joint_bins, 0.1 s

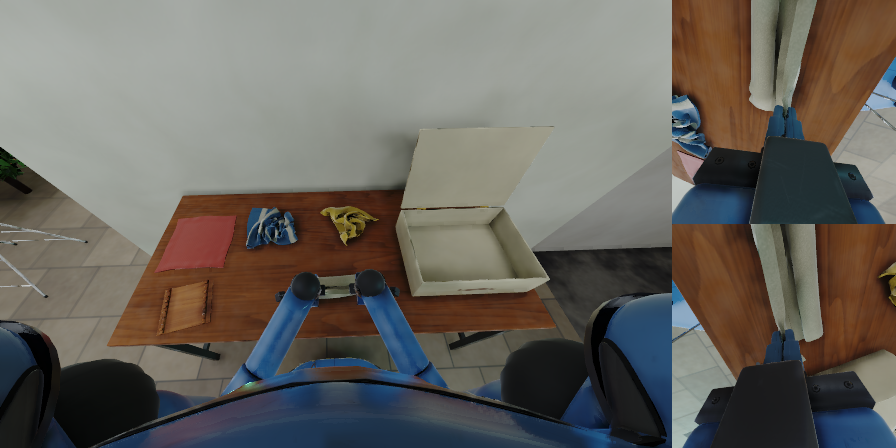R joints -25 -13 119 -6 -92 -66, 382 -102 93, 26 0 -97, 97 0 26, 6. L joints -31 -10 116 -8 -93 -60, 382 66 93, 26 0 -97, -97 0 -26, 6. Torso joints 756. Base. Camera 103 -3 874, 60 -2 -80, -4 -100 0

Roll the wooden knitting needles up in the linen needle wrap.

122 119 130 124 140 135 14 122 119 130 123 139 135 14 128 128 128 128
